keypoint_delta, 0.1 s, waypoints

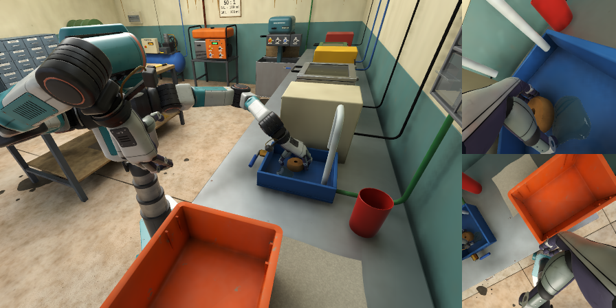R -167 251 428, 15 49 86, 10 86 -50, 93, tips 15 -7 122, 21 101 120, 4 102 123, -12 103 120, -28 100 100. L 242 564 728, 7 98 20, -95 0 33, 85, tips 15 3 122, 21 -97 121, 4 -98 123, -12 -99 119, -28 -97 101. Camera 596, -3 56 83, 100 4 0

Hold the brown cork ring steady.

R502499501497503499498502497t500500500i500500500l500500500 L502501501503499499493500502t500495500i500501500m500505500r500506500l500504502
